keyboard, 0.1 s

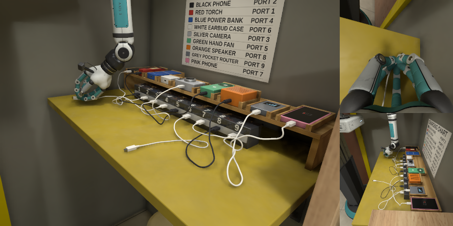R -337 269 903, -69 72 1, 7 5 100, 7, tips 0 -12 146, 10 -4 144, 6 8 145, -7 11 145, -9 -4 145. Base. Camera 300, 2 34 94, 100 -5 0

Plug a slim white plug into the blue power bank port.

> r1 w1 k1 e3 x7
